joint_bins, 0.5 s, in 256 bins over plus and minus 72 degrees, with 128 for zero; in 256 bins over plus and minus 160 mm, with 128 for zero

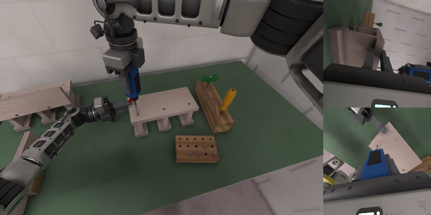R joints 100 -4 -93 72 -79 89 4, 432 93 263, 0 2 -100, 95 -32 -1, 42. L joints 18 30 -24 70 -49 64 -13, 488 135 107, 30 -95 0, -1 0 100, 18. Torso joints 466. Base. Head 0 50. Camera 114 0 535, 65 1 -76, 1 -100 0

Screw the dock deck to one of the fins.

127 128 128 128 128 128 128 73 128 128 128 128 128 128 128 1 128 128 128 128 128 128
